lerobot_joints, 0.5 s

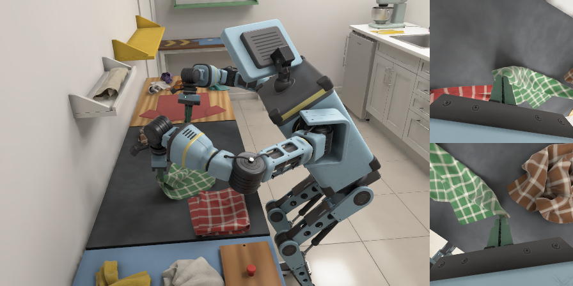R joints 123 54 -73 105 98 -87 13, 536 -229 933, 13 30 -95, 64 -75 -15, 2. L joints 123 41 -71 77 -85 94 -143, 629 248 937, 9 -26 -96, 0 -96 26, 2. Torso joints 305. Base. Camera 478 1302 1600, -4 -88 -46, -100 6 -4
{"right_j1.pos": 122.7, "right_j2.pos": 53.8, "right_j3.pos": -73.1, "right_j4.pos": 104.8, "right_j5.pos": 98.4, "right_j6.pos": -87.3, "right_j7.pos": 12.8, "right_grip.pos": 2, "left_j1.pos": 123.2, "left_j2.pos": 40.6, "left_j3.pos": -71.4, "left_j4.pos": 76.5, "left_j5.pos": -85.4, "left_j6.pos": 94.4, "left_j7.pos": -142.6, "left_grip.pos": 2, "t1.pos": 304.7, "forward.pos": 0.0, "left.pos": 0.0, "turn_left.pos": 0.0}

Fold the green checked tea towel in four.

{"right_j1.pos": 121.5, "right_j2.pos": 50.9, "right_j3.pos": -74.5, "right_j4.pos": 100.0, "right_j5.pos": 95.9, "right_j6.pos": -87.7, "right_j7.pos": 8.4, "right_grip.pos": 0, "left_j1.pos": 121.0, "left_j2.pos": 33.7, "left_j3.pos": -74.4, "left_j4.pos": 67.3, "left_j5.pos": -90.3, "left_j6.pos": 91.2, "left_j7.pos": -143.6, "left_grip.pos": 0, "t1.pos": 304.8, "forward.pos": 0.0, "left.pos": 0.1, "turn_left.pos": 0.0}
